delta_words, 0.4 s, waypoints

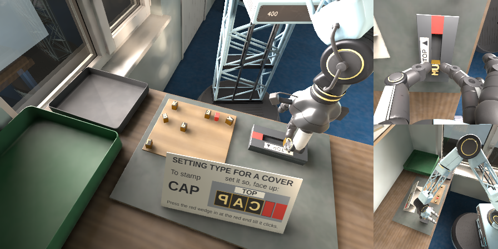R 300 500 321, 0 100 1, 33 -1 95, 17, tips 0 -22 176, 30 105 170, 0 19 178, -30 106 170. Camera 568, 1 81 59, 100 -1 0

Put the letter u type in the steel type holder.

R right 2 down 4 near 1 tipaway 0 close 15t500503499m500495499r500501500
